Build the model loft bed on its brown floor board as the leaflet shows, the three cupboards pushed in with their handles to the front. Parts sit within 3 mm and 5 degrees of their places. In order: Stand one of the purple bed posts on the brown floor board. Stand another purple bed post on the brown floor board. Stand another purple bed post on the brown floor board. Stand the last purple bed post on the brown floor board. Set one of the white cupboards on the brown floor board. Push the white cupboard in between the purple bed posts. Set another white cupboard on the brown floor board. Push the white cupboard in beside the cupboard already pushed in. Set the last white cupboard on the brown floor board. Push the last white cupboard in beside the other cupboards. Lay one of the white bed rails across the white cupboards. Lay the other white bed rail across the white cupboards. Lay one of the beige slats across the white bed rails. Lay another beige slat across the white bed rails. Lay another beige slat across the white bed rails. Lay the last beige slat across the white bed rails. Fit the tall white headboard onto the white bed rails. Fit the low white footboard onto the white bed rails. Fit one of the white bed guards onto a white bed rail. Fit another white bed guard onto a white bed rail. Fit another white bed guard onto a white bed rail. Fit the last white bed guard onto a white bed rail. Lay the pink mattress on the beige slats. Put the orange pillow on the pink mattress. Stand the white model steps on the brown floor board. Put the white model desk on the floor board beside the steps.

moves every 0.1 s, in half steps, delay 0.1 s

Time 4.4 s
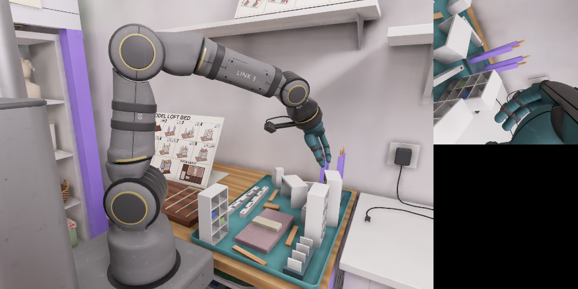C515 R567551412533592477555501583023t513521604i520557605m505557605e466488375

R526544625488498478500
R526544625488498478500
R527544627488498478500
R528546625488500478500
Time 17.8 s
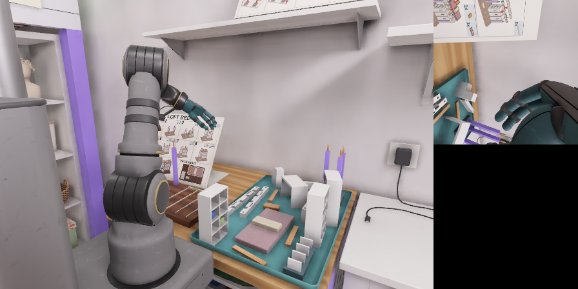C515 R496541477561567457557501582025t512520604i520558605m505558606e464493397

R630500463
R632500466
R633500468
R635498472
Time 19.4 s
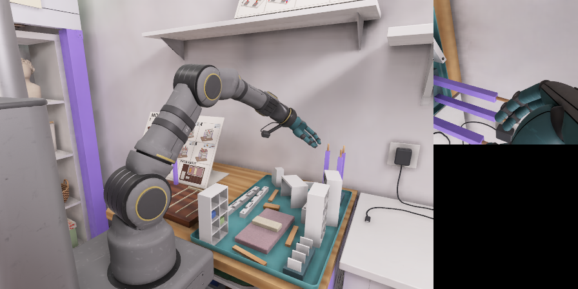C515 R583556464561567458556501583025t512520604i520558605m505558606e492504402

R561560488
R537536488
hold
hold
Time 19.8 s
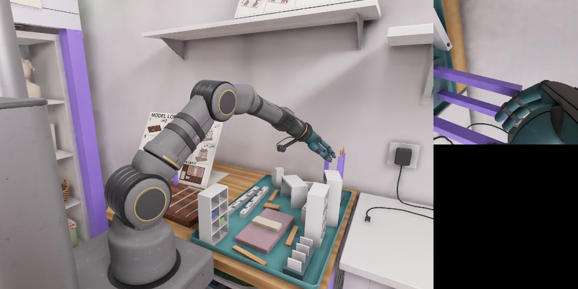C515 R595567462562567459556500583025t512520604i520558605m505558606e499512406

hold
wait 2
R498500502
hold
hold
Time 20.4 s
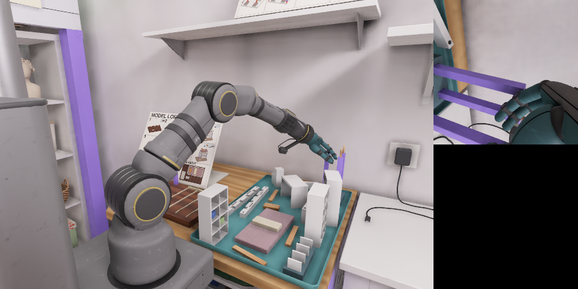C515 R595567462562567459555500583025t512520604i520558605m505558606e499512406

hold
R511512492
R522524484500498500500
R529532479
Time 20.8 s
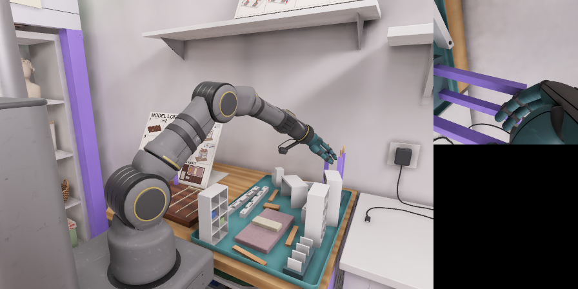C515 R596569461562567459555500583025t512520604i520558605m505558606e500513406

R529530479
R520520485
R511510492
hold
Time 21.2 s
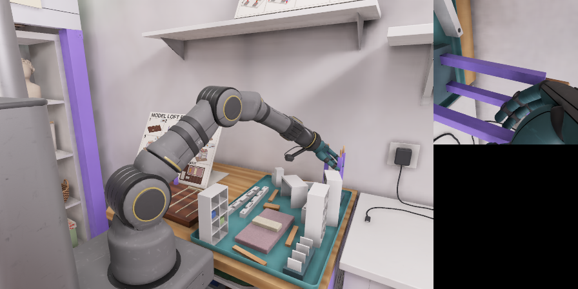C515 R600573459562567459555500584025t512520604i520558605m505558606e502515406

Rt500502500i500497500m500496499
Rt500504500i500495500m500494499
Ri500495500
R500500500t500504500i500495500m500495500
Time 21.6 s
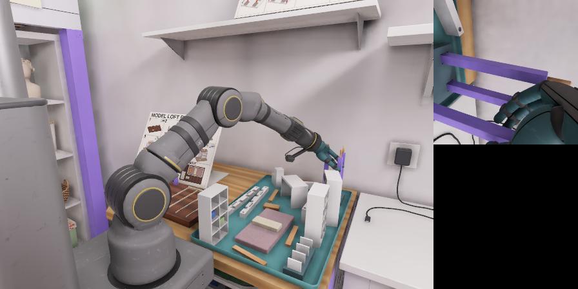C515 R600573459562567459555500584017t512523604i520554605m505553605e502515406

Rt500503500i500495500m500496500
Rt500503500i500495500m500496500
Rt500499500i500494500
Rt500501500i500499500m500500499
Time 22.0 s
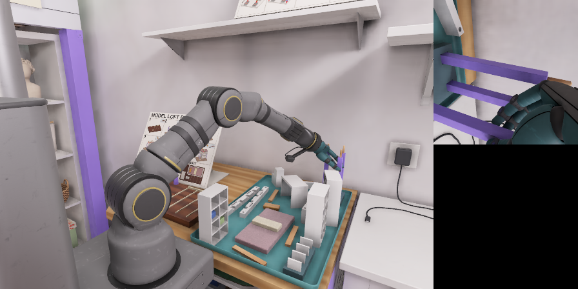C515 R600573459562567459555500584012t512525604i520549606m505549605e502515406

Rm500501500
hold
hold
R500498500
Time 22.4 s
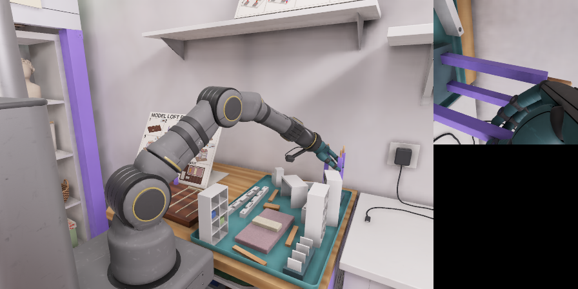C515 R600573459562567459555500584013t512525605i520550606m505550605e502515406

R500496500t501501500
R500494500
R502492500
R502488500t500503499i500498499m500498499
R500482500
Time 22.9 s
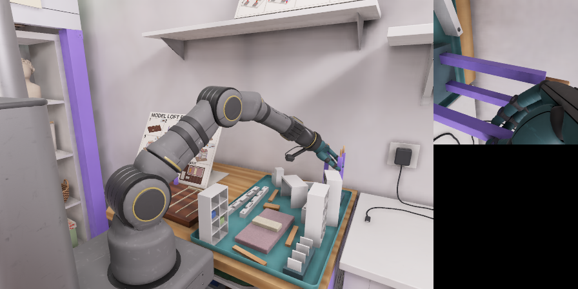C515 R600573459562567459555500584013t513525605i520550606m505550605e502515405

R500478500m500498500
R500478498m500499500
R502478498
R500480500
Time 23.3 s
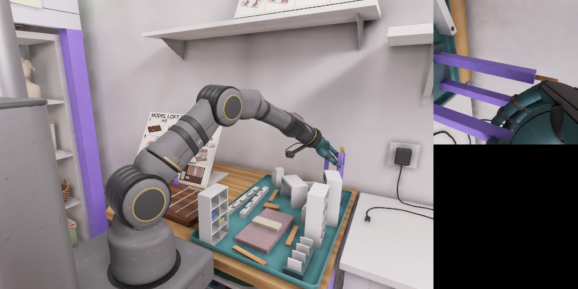C515 R600570459562567459555500584012t513525604i520549605m505549605e502514405

R500484500
hold
hold
hold
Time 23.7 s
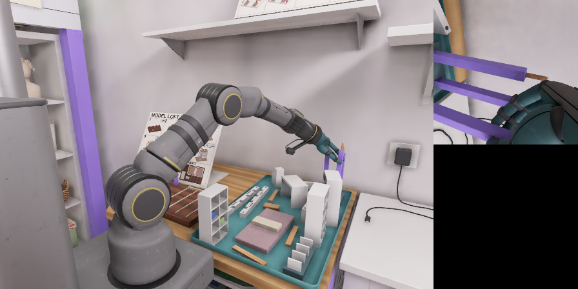C515 R600567459562567459555500584012t513525604i520549605m505549605e502513404

hold
R488470502
R472440503
R450410504
R430402505500502498500
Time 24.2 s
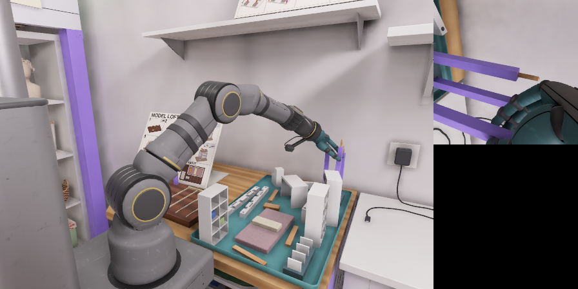C515 R597561459562567459555500584012t513525604i520549605m505549605e499509402

R408414507
R390436508
R376464510500502498500
R368484509
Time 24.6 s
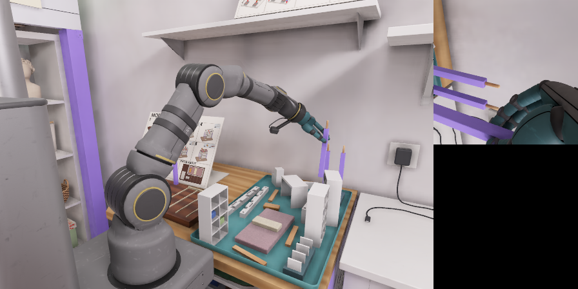C515 R582547460563566459555499584012t513525604i520549605m505549605e487499398

R364496510498504498500
R364500510
R364506510
R364514510500502500500
